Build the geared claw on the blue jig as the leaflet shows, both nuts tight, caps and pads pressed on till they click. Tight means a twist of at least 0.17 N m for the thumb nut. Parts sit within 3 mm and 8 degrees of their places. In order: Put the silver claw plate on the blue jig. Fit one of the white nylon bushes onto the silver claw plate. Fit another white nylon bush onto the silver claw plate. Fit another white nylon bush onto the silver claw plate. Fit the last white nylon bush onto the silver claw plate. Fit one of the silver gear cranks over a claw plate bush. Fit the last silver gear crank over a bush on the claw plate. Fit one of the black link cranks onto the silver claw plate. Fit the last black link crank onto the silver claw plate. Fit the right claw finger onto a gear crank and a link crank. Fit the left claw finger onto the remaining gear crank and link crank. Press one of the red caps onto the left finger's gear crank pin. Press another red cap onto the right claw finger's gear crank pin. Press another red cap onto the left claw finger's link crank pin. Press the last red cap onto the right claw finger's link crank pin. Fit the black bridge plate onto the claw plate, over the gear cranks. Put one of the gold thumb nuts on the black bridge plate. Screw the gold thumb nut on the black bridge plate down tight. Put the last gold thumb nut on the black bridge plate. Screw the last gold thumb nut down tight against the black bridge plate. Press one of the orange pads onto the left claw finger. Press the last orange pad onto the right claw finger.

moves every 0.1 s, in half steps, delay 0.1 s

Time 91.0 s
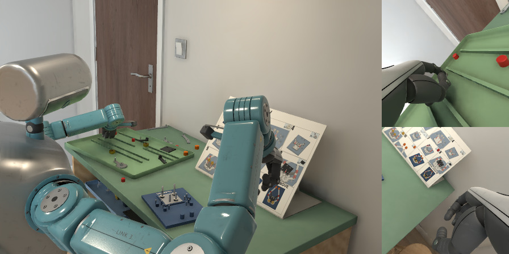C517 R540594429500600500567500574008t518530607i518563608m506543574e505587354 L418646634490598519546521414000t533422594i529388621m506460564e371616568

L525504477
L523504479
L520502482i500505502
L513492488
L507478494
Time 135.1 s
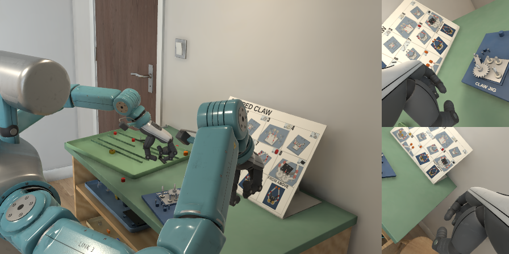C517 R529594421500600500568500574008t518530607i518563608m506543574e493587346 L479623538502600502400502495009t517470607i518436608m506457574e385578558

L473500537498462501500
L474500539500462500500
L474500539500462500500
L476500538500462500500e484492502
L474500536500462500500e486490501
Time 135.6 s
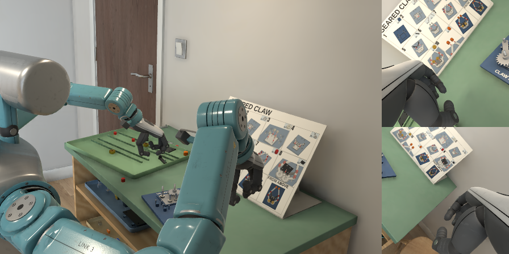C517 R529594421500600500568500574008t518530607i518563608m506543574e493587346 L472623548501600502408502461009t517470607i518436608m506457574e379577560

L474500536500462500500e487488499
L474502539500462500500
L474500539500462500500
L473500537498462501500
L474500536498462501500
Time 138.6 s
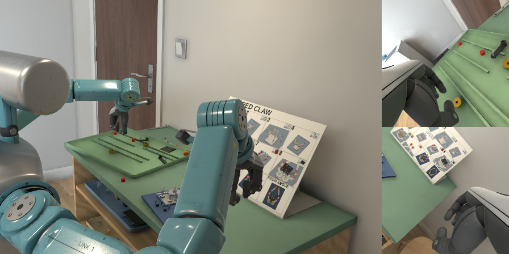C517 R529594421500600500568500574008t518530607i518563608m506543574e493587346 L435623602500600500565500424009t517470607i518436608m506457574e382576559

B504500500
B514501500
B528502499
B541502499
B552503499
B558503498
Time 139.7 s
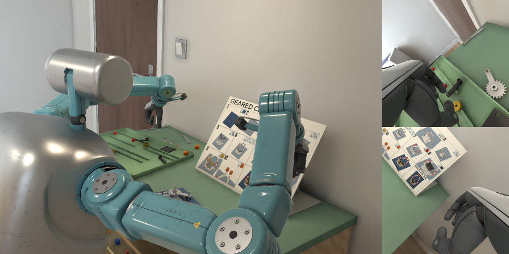C517 R560595448500600500568500573008t518530607i518563608m506543574e524587373 L468623629500600500564500423009t517470607i518436608m506457574e415576587

B516501499
hold
hold
hold
hold
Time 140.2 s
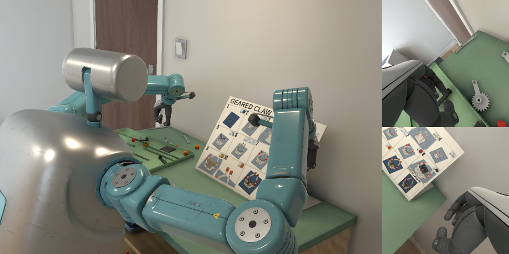C517 R566594453500600500568500573008t518530607i518563608m506543574e530587378 L475623635500600500564500423009t517470607i518436608m506457574e421576592

hold
hold
L506488505t500501500i500499500
L516480511
L526496518
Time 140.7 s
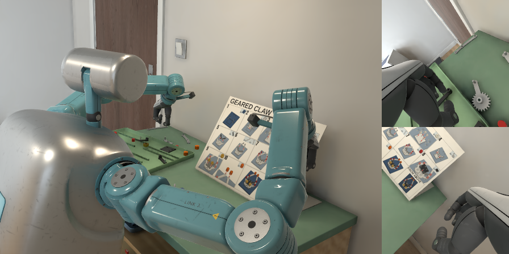C517 R566594453500600500568500573008t518530607i518563608m506543574e530587378 L475622635500600500564500423009t517470607i518436608m506457574e422576592

L531524522
L523548518
L512556509
L504550502
L501538502500498500500
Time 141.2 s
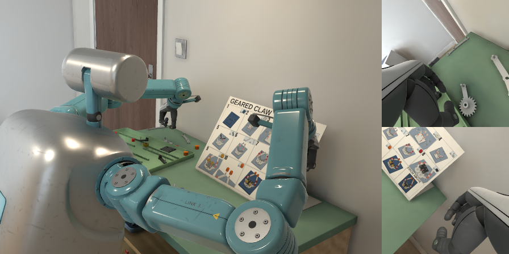C517 R566594453500600500568500573008t518530607i518563608m506543574e530587378 L481629639500600500564500423010t517471607i518435608m506456574e430581590

L500520500
hold
L500500500
hold
hold
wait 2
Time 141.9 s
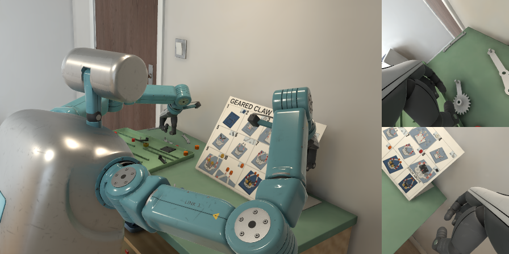C517 R566594453500600500568500573008t518530607i518563608m506543574e530587378 L481634639500600500564500424010t517471607i518435608m506456574e430583590

hold
L497500500
hold
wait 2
L501514502
L501530504501502502500
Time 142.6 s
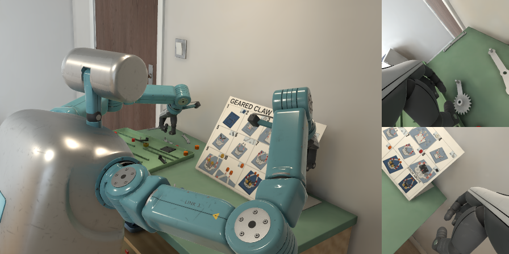C517 R566594453500600500568500573008t518530607i518563608m506543574e530587378 L481634639500600500564500424010t517471607i518435608m506456574e430583590

L501540504
L501540502
L500532500e503508500
L500524500
L500512500
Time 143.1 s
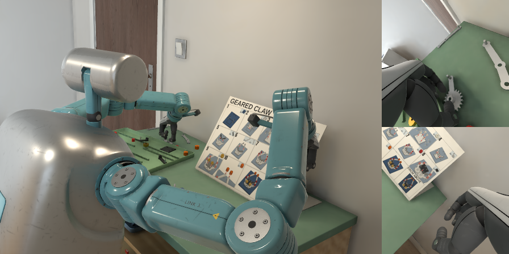C517 R566594453500600500568500573008t518530607i518563608m506543574e530587378 L481642640499600500564501423010t517471607i518435608m506456574e431587591

hold
hold
hold
Lt500495500i500506500
hold
Li500506500
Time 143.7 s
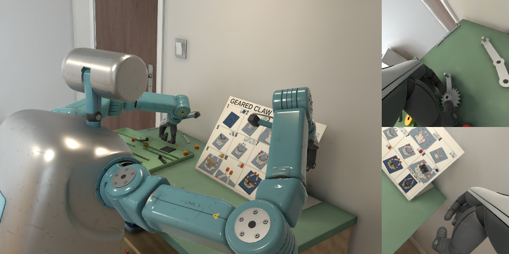C517 R566594453500600500568500573008t518530607i518563608m506543574e530587378 L481644640499600500564501423009t517470607i518436608m506456574e431587591

Li501506499
Li501506499
Lt500498500i501506500
Lt500500499i500501499
Lt501498498i501502498m500500498
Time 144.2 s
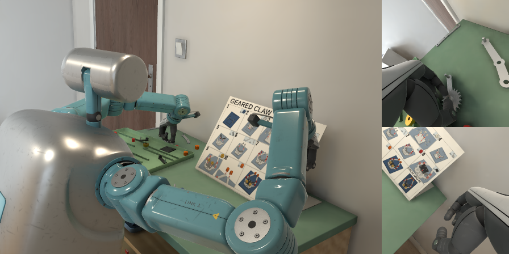C517 R566594453500600500568500573008t518530607i518563608m506543574e530587378 L481644640499600500564501423001t517467607i519444609m506456574e431587591

Lt501498497i500502497m500500497
Lt501495498i501505498m500500497
Lm500500497
Lt500495498i501506498m500500497
Lt500494497i501506497m500500497
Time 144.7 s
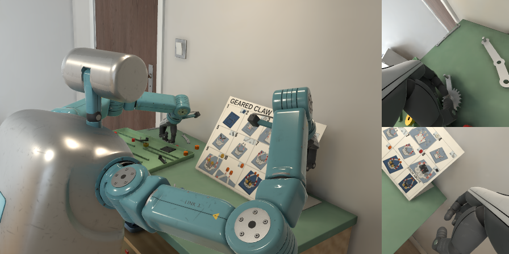C517 R566594453500600500568500573008t518530607i518563608m506543574e530587378 L481644640499600500564501423001t518466607i519444608m506456570e431587591

L500498500t500493497i501507497m500500497
L500486500
L500470500t500492496i501508496m500500497
L500450500
L500438500
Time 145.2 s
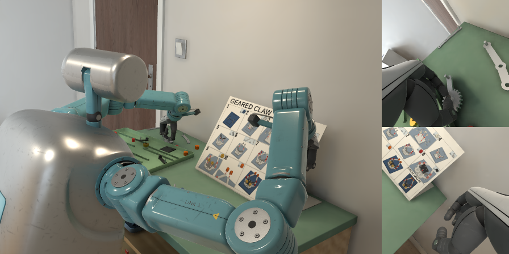C517 R566594453500600500568500573008t518530607i518563608m506543574e530587378 L481640640499600500564501423001t518466607i519444609m506456565e430586591

L500438500m500499498
L500448500
L500470500
hold
hold
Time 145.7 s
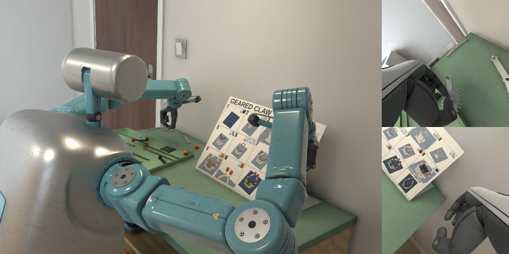C517 R566594453500600500568500573008t518530607i518563608m506543574e530587378 L481628640500600500564500423002t518466607i518444609m506455563e430580590

hold
hold
L502494496500508500500
L503486490500516500500
L503484480499524498500
L504486469499530498500e458482511
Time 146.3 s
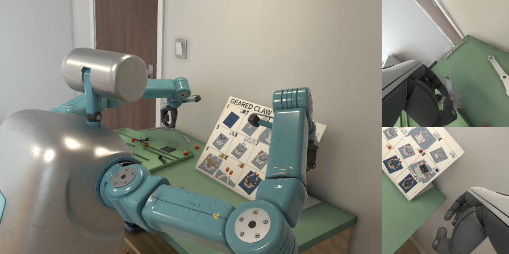C517 R566594453500600500568500573008t518530607i518563608m506543574e530587378 L481626639499600500558501418002t518466607i518444609m506455563e429580590

L507488462499536498500e458482511
L507492460500538500500e459482508
L508494457498538501500e463490507
L508496457497538500500t501493496i502507496e469496508
L508496457497538500500t501495497i501505497e466500508
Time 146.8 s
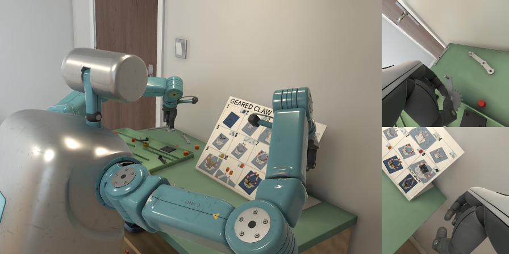C517 R566594453500600500568500573008t518530607i518563608m506543574e530587378 L483624628500600500528500404002t518466607i518444609m506455563e418576593

L507498460499540498500t501496498i501504497e468498507
L507498460499540498500t500496498m500500501
L508496457499538498500
L508500457497538500500m500500502
L509500458498538501500
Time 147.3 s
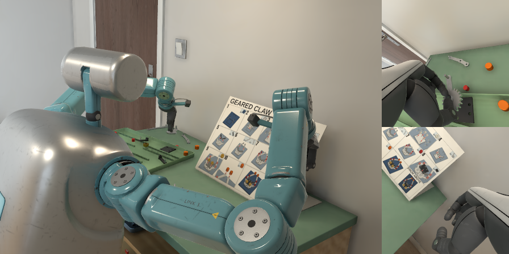C517 R566594453500600500568500573008t518530607i518563608m506543574e530586378 L485623617501600499493499400002t518466607i519444608m506455564e410575594

L509500458500538500500
L508500457499538498500
L506500458499540498500e477500502
L506500458499540498500e478498501
L508500457497538500500
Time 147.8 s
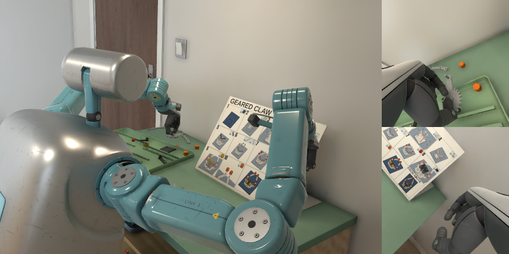C517 R566595453500600500568500573008t518530607i518563608m506543574e530587378 L487623606501600499458499409002t518466607i519444608m506455565e404576595

L509500458497538500500
L509498458499538498500
L508500457499538498500
L508500457499538498500
L508500457500540500500
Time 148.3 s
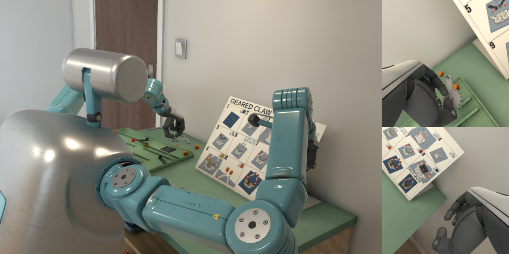C517 R566594453500600500568500573008t518530607i518563608m506543574e530587378 L489623595501600498430499429002t518466607i519444608m506455565e400577596

L507500460500540500500
L507500460499538498500e494498499
L506500458499538498500
L508500457499538498500
L509500458499538498500
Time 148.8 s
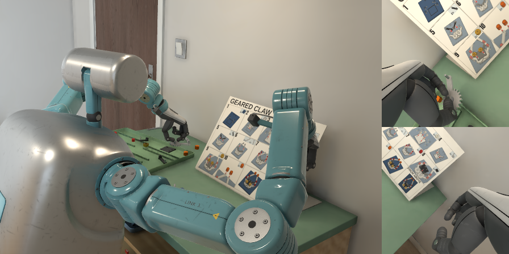C517 R566594453500600500568500573008t518530607i518563608m506543574e530587378 L491623583501600498409500458002t518466607i519444608m506455565e398578596

L509500458499538498500
L508500457499540498500
L508500457499540498500
L508500457499538498500
L508500457499538498500
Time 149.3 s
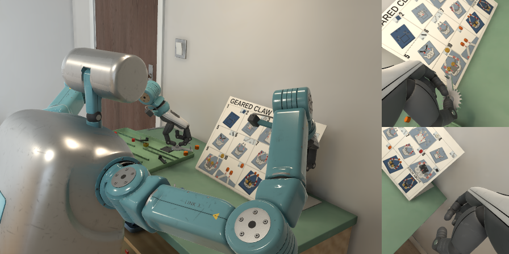C517 R566594453500600500568500573008t518530607i518563608m506543574e530587378 L493623572501600497400501492002t518466607i519444608m506455565e400580596

L509500458500538500500
L509500458500540500500e517498500
L509500458499540498500
L506500458499538498500
L506500458499538498500
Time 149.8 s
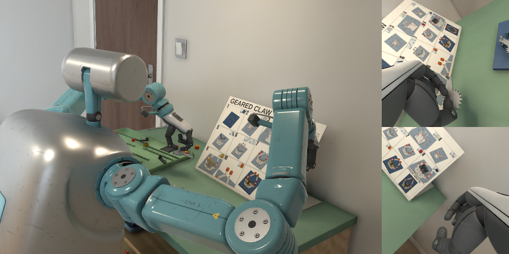C517 R566594453500600500568500573008t518530607i518563608m506543574e530587378 L496623561501600497404502527002t518466607i519444608m506455565e404580596

L509500458499538498500
L508500457499538498500
L509500458499538498500
L507500462500536497500
L506500465502532499500
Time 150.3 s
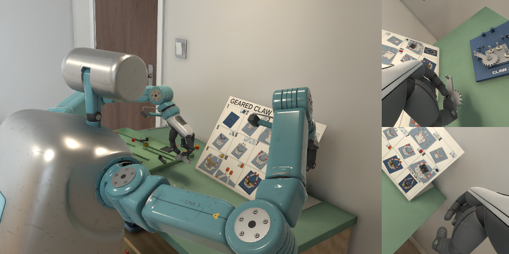C517 R566594453500600500568500573008t518530607i518563608m506543574e530587378 L497623551501600496417503556002t518466607i519444608m506455565e412583596

L504500472500524500500e524500495
L504500479500518500500
L502500489500510500500
hold
hold
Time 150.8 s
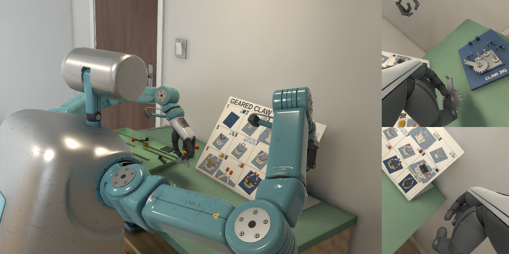C517 R566594453500600500568500573008t518530607i518563608m506543574e530587378 L499623545501600496430503571002t518466607i519444608m506455565e418584595

B499500499
B497504494
B494511483
L498500501 B490519470
B485526457
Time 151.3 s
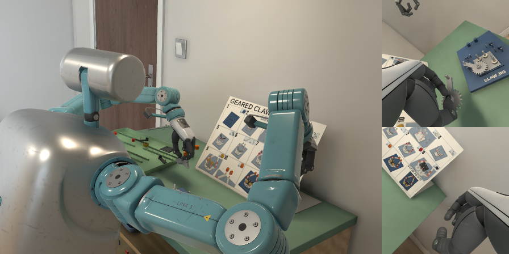C517 R563594449500600500571500571008t518530607i518563608m506543574e526587376 L498623543501600496433503574002t518466607i519444608m506455565e419584595

B482532447
B479538439
B478542432
B477545427
B476547424
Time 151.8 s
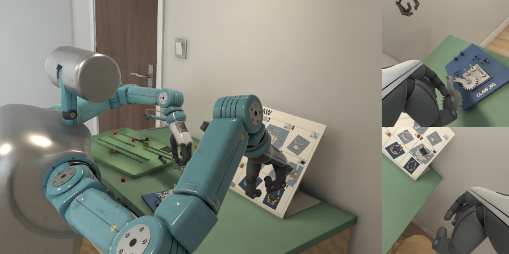C517 R538594424500600500585499553008t518530607i518563608m506543574e489587363 L496623531500600496451503587002t518466607i519444608m506455565e430584599

B475547424
B476546425
B478544429
B479540435
B481535444
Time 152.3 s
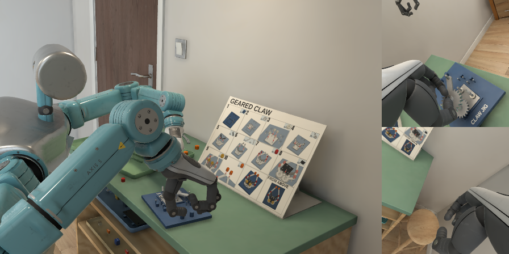C517 R500594403501600500596499527008t518530607i518563608m506543574e435587357 L489623517499600496477503597002t518466607i519444608m506455565e445584601

B484529453
B488522464
B492514475
B496506488
hold
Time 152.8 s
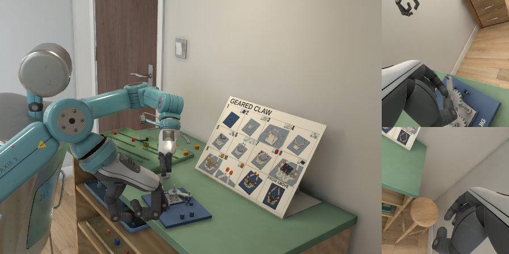C517 R479594397501600500599499513008t518530607i518563608m506543574e404587361 L484623511499600496491503600002t518466607i519444608m506455565e454584600

hold
hold
hold
L501512504
L502526507500502500500
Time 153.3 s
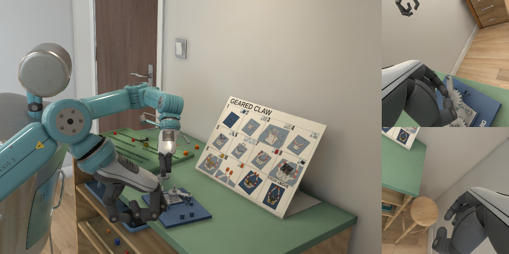C517 R479594396500600500599500513008t518530607i518563608m506543574e404587361 L485623511499600496491503600002t518466607i519444608m506455565e454584600

L500532506
L500528502498502500500
L500516500
L500506500
hold
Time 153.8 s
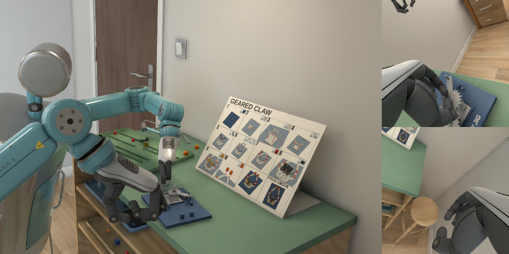C517 R479594397500600500599500513008t518530607i518563608m506543574e404587361 L485630511499600496492504600002t518466607i519444608m506455565e454587601

hold
hold
hold
L502500500
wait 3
L500500498501500513500
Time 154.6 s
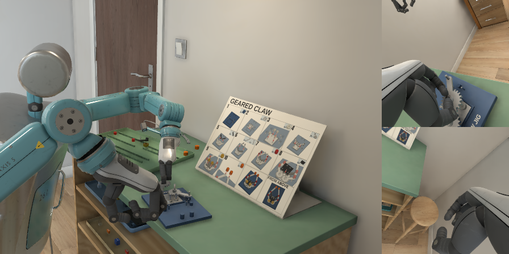C517 R479594397500600500599500513008t518530607i518563608m506543574e404587361 L485630512499600496492504600002t518466607i519444608m506455565e454588601

L503498497500502523500
L503498497500502516500
L500500500500500506500
hold
hold
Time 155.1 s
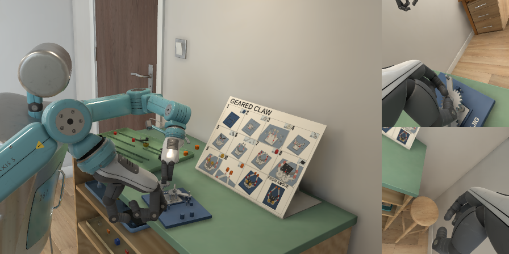C517 R479594397500600500599500513008t518530607i518563608m506543574e404587361 L485629511488599496492503600002t518466607i519444608m506455565e456589599

hold
L500504500500500502500
L500506500499500504500
L500510500
L500512500
hold
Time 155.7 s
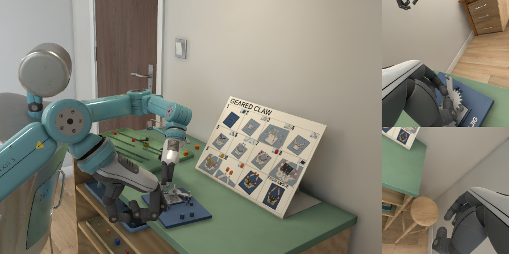C517 R479594397500600500599500513008t518530607i518563608m506543574e404587361 L485630511486599496492503600002t518466607i519444608m506455565e456590598

L500504500
hold
hold
hold
L500510500
L500520500
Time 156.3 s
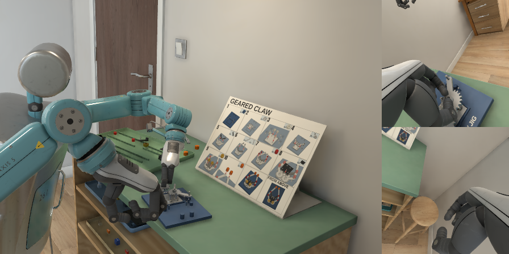C517 R479594397500600500599500513008t518530607i518563608m506543574e404587361 L485632511486599496492503600002t518466607i519444608m506455565e456590599

L500526500e500506502
L500522500
L500512500
hold
hold
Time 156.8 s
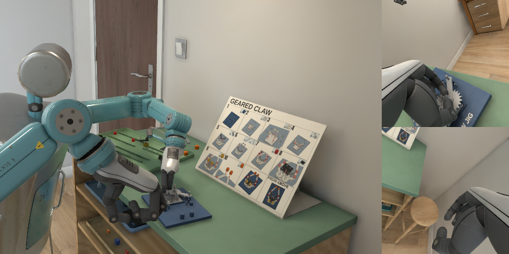C517 R479594397500600500599500513008t518530607i518563608m506543574e404587361 L485637511486599496492503600002t518466607i519444608m506455565e456592599

hold
L500508500
L500514500
L500512500
hold
Lt501496498
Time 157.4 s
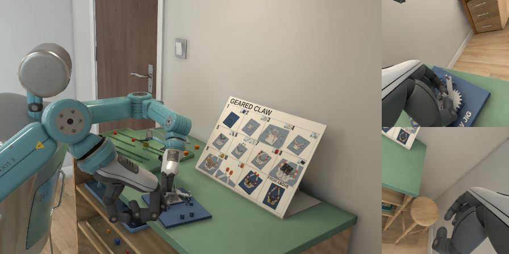C517 R479594397500600500599500513008t518530607i518563608m506543574e404587361 L485639511486599496492503600002t518466607i519444608m506455565e456593599

Lt501495498i500505498m500500499
Lt501494497i500506497
Lt501497499i501503499
Lt499500500i501500500m500500501
Lt500501500i501499500m500500501
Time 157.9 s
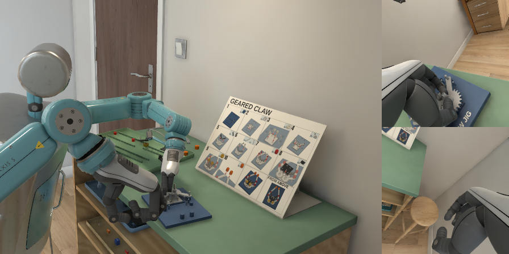C517 R479594397500600500599500513008t518530607i518563608m506543574e404587361 L485639511486599496492503600002t518466607i518444608m506455564e456593599

L500502500t500502500i500498500
Lt500503501i499497500
Lt500504500i499497500
Li499494500m500501503
Lt500500499m500501505
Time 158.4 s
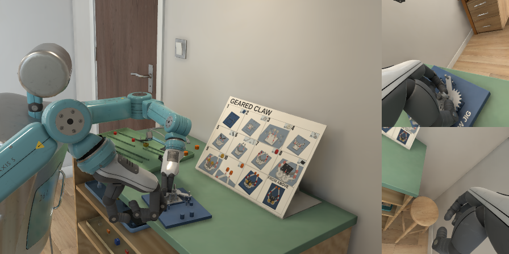C517 R479594397500600500599500513008t518530607i518563608m506543574e404587361 L485639511486599496492503600006t518470607i519441608m506455565e456593599

Lm500500506
Lm500500505
L500492500m500500504
L500478500i500500499
L500464500
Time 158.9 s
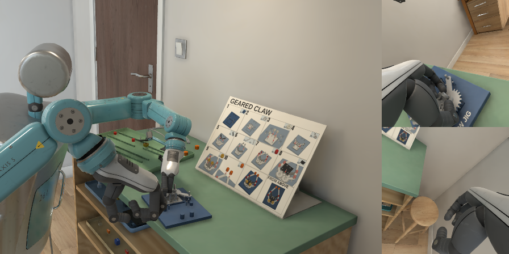C517 R479594397500600500599500513008t518530607i518563608m506543574e404587361 L485639511486599496492503600009t518470606i518436608m506456573e456593599

L500456500m500500501
L500456500
L500462500
L500476500e498482500
L500490500
